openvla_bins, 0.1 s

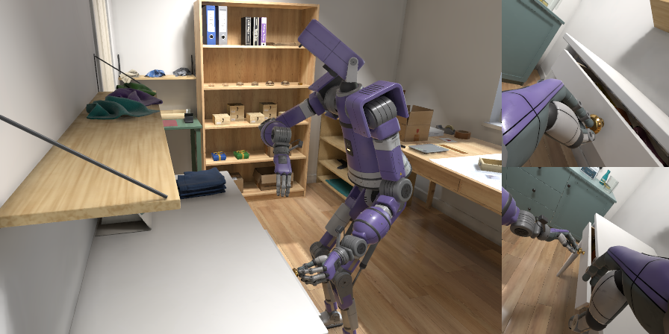R 134 90 1416, -2 94 34, 0 34 -94, 60, tips 15 9 124, 21 84 126, 4 84 125, -13 85 122. L 173 352 1210, -96 24 15, 7 -33 94, 4, tips 15 -37 125, 21 -57 127, 4 -55 125, -13 -57 122. Base. Camera 1460, 2 -94 -33

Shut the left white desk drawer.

128 128 128 128 128 128 158 128 128 128 128 128 128 128 128 128 128 128 128 123 128 127 128 128 128 24 128 128 128 128 128 128 128 128 128 128 128 128 128 128 128
